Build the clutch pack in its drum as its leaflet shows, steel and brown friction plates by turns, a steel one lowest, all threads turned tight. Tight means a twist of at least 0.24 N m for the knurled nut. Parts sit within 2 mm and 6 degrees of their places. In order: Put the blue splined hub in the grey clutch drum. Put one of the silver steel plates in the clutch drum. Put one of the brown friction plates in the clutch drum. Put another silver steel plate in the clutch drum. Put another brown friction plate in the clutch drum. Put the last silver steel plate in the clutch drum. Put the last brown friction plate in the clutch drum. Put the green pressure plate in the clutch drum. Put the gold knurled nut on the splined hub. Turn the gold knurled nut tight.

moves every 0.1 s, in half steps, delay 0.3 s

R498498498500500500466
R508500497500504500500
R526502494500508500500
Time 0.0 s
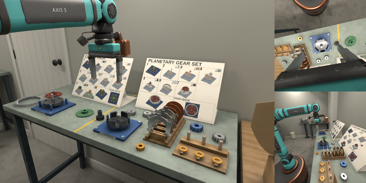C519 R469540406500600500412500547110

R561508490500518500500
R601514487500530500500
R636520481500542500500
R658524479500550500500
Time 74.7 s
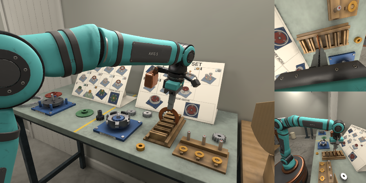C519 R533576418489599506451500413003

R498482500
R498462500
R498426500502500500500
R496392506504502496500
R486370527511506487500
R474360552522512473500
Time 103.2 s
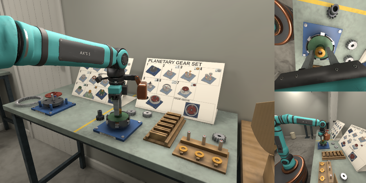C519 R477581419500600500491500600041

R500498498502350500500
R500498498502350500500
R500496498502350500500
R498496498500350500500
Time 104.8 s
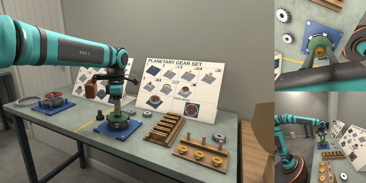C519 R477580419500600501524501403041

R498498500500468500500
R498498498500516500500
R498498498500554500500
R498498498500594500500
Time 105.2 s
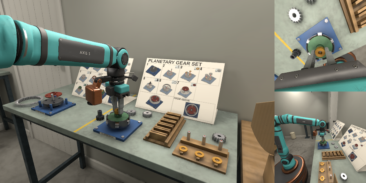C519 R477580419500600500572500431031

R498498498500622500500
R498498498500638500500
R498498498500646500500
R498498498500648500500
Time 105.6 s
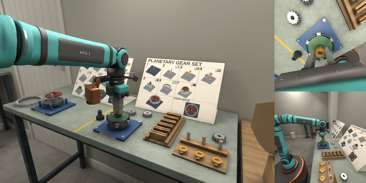C519 R477580419500600500555500417031

R498498498500650500500
R498498498500650500500
R498498498500650500500
R498498498500650500500
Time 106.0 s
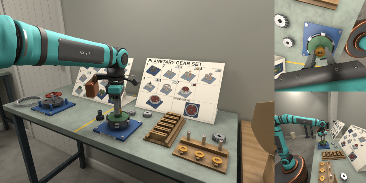C519 R477580419500600500481500402031

R498498498500648500500
R498498498500648500500
R498498498500650500500
R498498498500650500500
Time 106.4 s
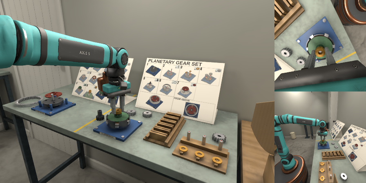C519 R477580419500600500415500447031

R498498498500650500500
R500498498500650500500
R500498498500650500500
R500498498500650500500
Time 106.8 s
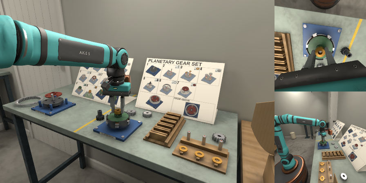C519 R477580419500600500407500536031

R500498498500650500500
R498498498500650500500
R498498498500650500500
R498498498500648500500
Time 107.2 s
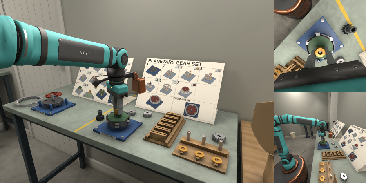C519 R477581419500600500463500593031

R500498498500648500500
R500498498500650500500
R500498498500650500500
R500498498500650500500
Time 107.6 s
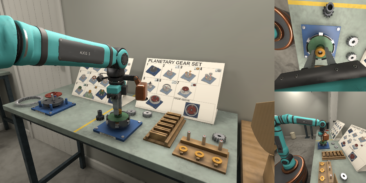C519 R477581419500600500542500591031

R500498498500646500500
R500498498500632500500
R498498498500610500500
R498498498500574500500
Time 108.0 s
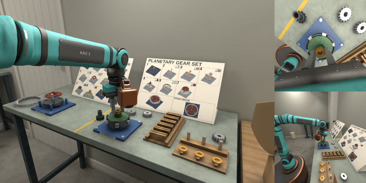C519 R477581419500600500595500531031

hold
hold
hold
hold
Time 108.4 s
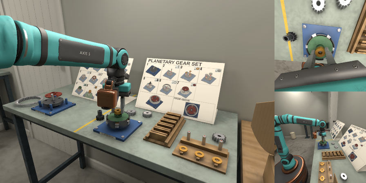C519 R477581419500600500597500474031

hold
R500498498500502500510
R500498498500498500500
R500498498500474500500
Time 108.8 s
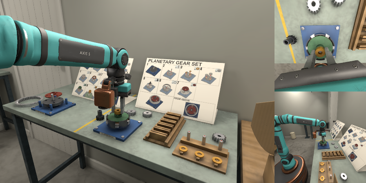C519 R477581419500600500596500471031

R498498498500442500500
R498498498500404500500
R498498500500376500500
R500496500500360498500
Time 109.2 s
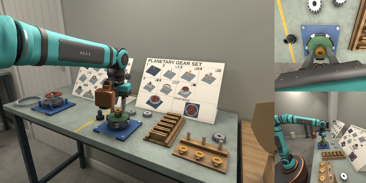C519 R477581419500600500597500477041

R500496500500354498500
R498496498500352500500
R498498498500350500500
R498498498500350500500
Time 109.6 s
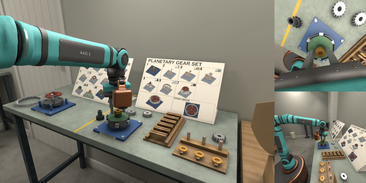C519 R477581419500600500591500541041

R500498498502350500500
R498498498502350500500
R498498498502350500500
R498498498500350500500
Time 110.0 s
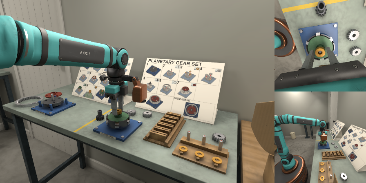C519 R477581419500600500522500597041

R500498498500350500500
R500498498500350500500
R500498498502350500500
R498498498502350500500
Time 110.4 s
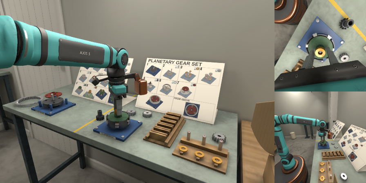C519 R477581419500600500444500583041

R498496498502350500500
R498496498500350500500
R500498500500350500500
R500498500500350500500
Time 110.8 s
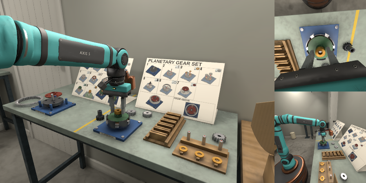C519 R477581419500600500401500514041

R500498500500350500500
R500498498500350500500
R498498498500350500500
R498498498500350500500
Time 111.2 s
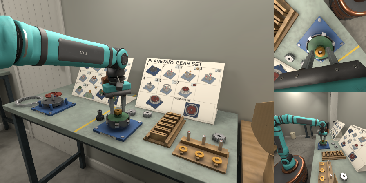C519 R477581419500600500422500437041

R498498498500350500500
R500496498500350500500
R500496498498352500500
R500498498498368500500
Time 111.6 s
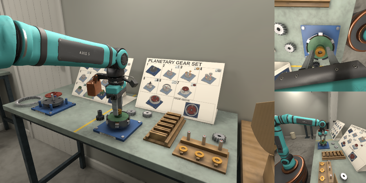C519 R477581419500600500493501400041

R498498498498390500479
R498498500500428500500
R498498500500468500500
R500498498500516500500
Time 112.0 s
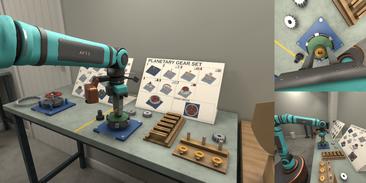C519 R477581419500600500563500422040

R500498498500556500500
R500498498500594500500
R500498498500622500500
R500498498500638500500
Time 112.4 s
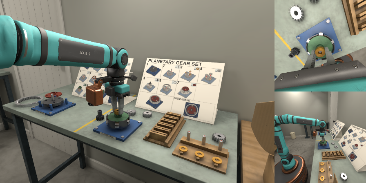C519 R477581419500600500570500428031

R500498498500646500500
R500498498500648500500
R500498498500650500500
R500498498500650500500
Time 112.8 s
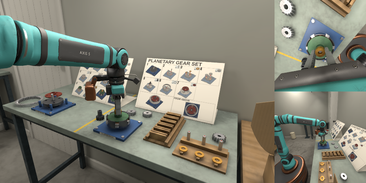C519 R477581419500600500502500400031

R500498498500650500500
R498498498500650500500
R498498498500650500500
R498498498500650500500
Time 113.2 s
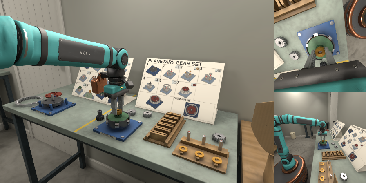C519 R477581419500600500428500430031

R500498498500650500500
R500498498500650500500
R500498498500650500500
R500498498500650500500
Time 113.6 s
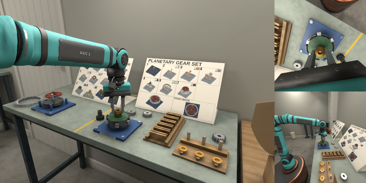C519 R477581419500600500400500495031

R498498498500650500500
R498498498500650500500
R498498498500650500500
R498498498500650500500
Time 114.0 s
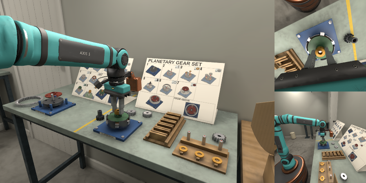C519 R477581419500600500429500570031

R498498498500650500500
R498498498500650500500
R498498498500652500500
R498498498500652500500
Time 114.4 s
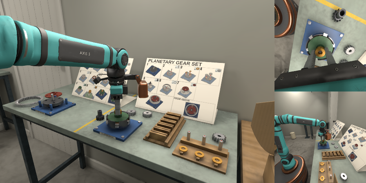C519 R477581419500600500503500600031

R498498498500650500500
R498498498500650500500
R498498498500646500500
R500498498500632500500
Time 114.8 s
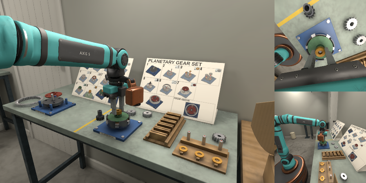C519 R477581419500600500582500557031

R500498498500610500500
R500498498500574500500
hold
hold
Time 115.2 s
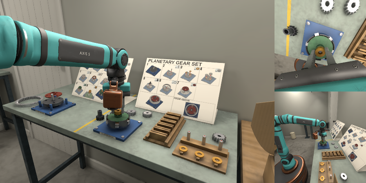C519 R477581419500600500600500494031

hold
hold
hold
R498498498500502500510
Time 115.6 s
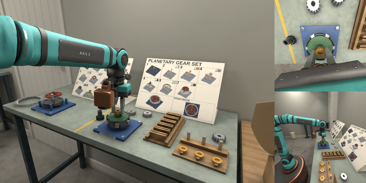C519 R477581419500600500595500470031

R498498498500498500500
R498498498500474500500
R500498500500442500500
R500498500500404500500
R500498500500376500500
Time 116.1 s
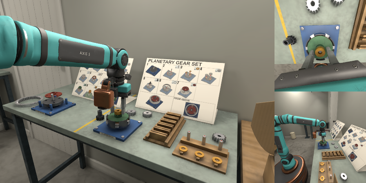C519 R477581419500600500596500472041

R498498498500360500500
R498498498500354500500
R498498498500350500500
R498498498502350500500
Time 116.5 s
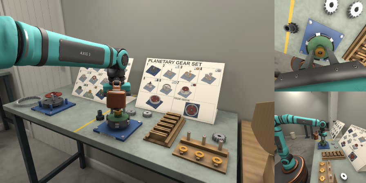C519 R477581419500600500598500521041

R500498498502350500500
R500496498502350498500
R500496498502350498500
R498496498500350498500
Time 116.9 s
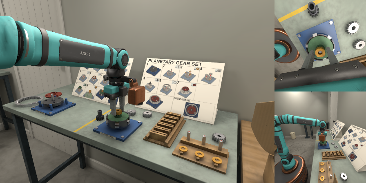C519 R477581419499600500552501586041

R498498498500350500500
R498498498500350500500
R500498498500350500500
R500498498502350500500
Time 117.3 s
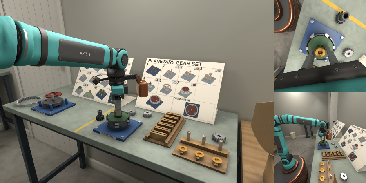C519 R477581419500600500472500596041

R498498498502350500500
R498498500500350500500
R498498500500350500500
R500498500500348500500
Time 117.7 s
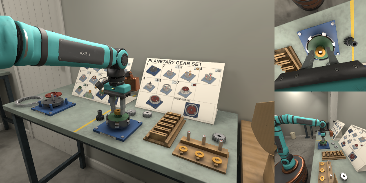C519 R477581419500600500411500545041

R500498498500348500500
R500496498500350500500
R498496498500350500500
R498496498500350500500
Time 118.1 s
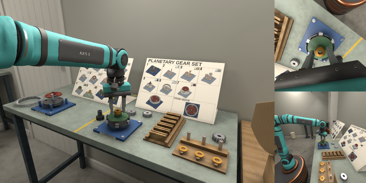C519 R477581419500600500411500455041

R498498498500350500500
R500498498500350500500
R500498498500350500500
R500498498498352500500
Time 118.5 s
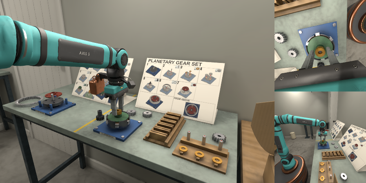C519 R477581419500600500473501404041

R500498498498368500500
R498498500498390500479
R498498500500428500500
R498498498500468500500
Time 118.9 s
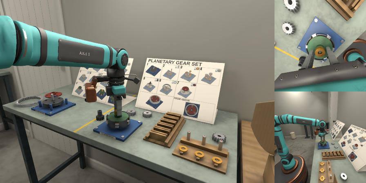C519 R477581419500600500551500414041

R498498498500514500500
R498498498500556500500
R498498498500594500500
R498498498500622500500
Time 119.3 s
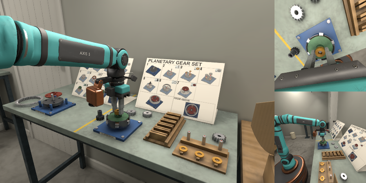C519 R477581419500600500573500432031

R498498498500638500500
R498498498500646500500
R498498498500650500500
R498498498500650500500
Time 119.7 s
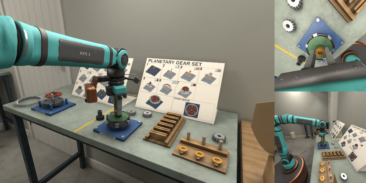C519 R477581419500600500522500402031

R498498498500650500500
R498498498500650500500
R498498498500650500500
R498498498500650500500
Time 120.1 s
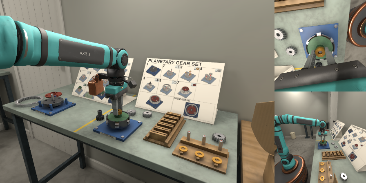C519 R477581419500600500444500417031

R498498498500652500500
R498498498500652500500
R498498498500650500500
R500498498500650500500
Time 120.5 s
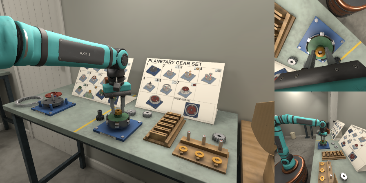C519 R477581419500600500401500485031

R500498498500650500500
R500498498500650500500
R500498498500650500500
R498498498500650500500
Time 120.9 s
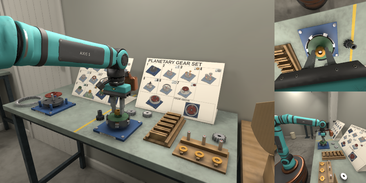C519 R477581419500600500422500563031

R498498498500652500500
R498498498500652500500
R500498498500650500500
R500498498500650500500
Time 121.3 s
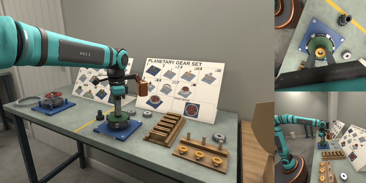C519 R477581419500600500494500600031

R500498498500650500500
R500498498500650500500
R500498498500650500500
R500498498500648500500
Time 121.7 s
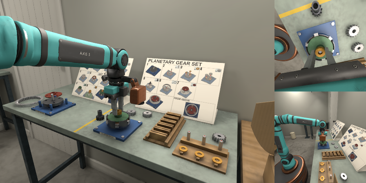C519 R477581419500600500561500579031

R498498498500632500500
R498498498500610500500
R498498498500574500500
hold
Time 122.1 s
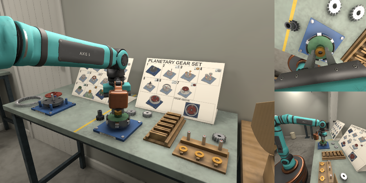C519 R477581419500600500600500509031

hold
hold
hold
hold
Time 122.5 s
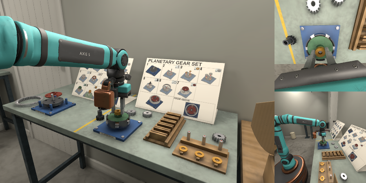C519 R477581419500600500595500469031

R500498498500502500510
R500498498500498500500
R500498498500474500500
R498498498500442500500
R498498498500404500500
